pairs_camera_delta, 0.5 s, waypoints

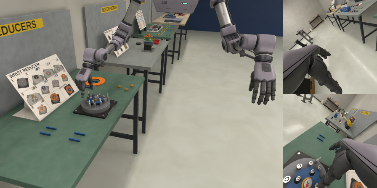R -323 -14 1214, -1 90 43, -34 40 -85, 71, tips 15 -12 123, 26 104 125, 5 44 74, -11 40 66, -27 38 59. L 478 2 875, -3 89 46, 25 -44 86, 96, tips 15 12 123, 26 -105 124, 5 -106 125, -16 -106 122, -40 -102 103. Base. Camera 692, 3 -89 -46

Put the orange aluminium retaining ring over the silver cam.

R: thumb thumb_x=+0 thumb_y=+0 thumb_z=+0 index index_x=+0 index_y=+0 index_z=+0 middle middle_x=+0 middle_y=+0 middle_z=+0 ring ring_x=+0 ring_y=+0 ring_z=+0 little little_x=+0 little_y=+0 little_z=+0 | L: position x=+0 y=+0 z=+0 | base forward=+0 left=+0 turn_left=-6.1
